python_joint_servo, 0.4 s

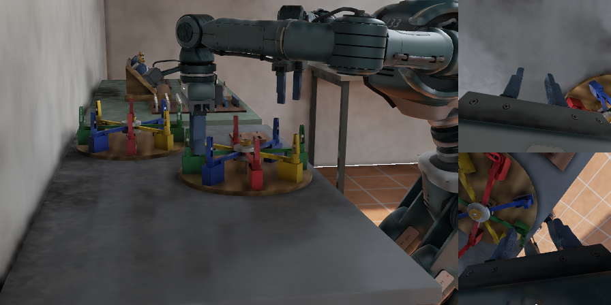R joints 96 58 -85 133 -81 96 -72, 327 -197 186, 1 0 -100, -54 -84 0, 70. L joints 97 51 -94 85 -86 92 -131, 520 303 171, 1 0 -100, 24 -97 0, 40. Torso joints 365. Base. Camera 406 1376 427, 5 -97 -24, -100 -5 0
right.servo_j([1.679, 1.007, -1.479, 2.313, -1.412, 1.668, -1.251])
right.gripper.move(0.070)
left.servo_j([1.701, 0.883, -1.643, 1.486, -1.495, 1.602, -2.295])
left.gripper.move(0.040)
torso.move(0.365)
base.move(0.000, 0.000, 0.000)

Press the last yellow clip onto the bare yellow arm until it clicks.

right.servo_j([1.642, 1.331, -1.445, 2.267, -1.443, 1.713, -1.621])
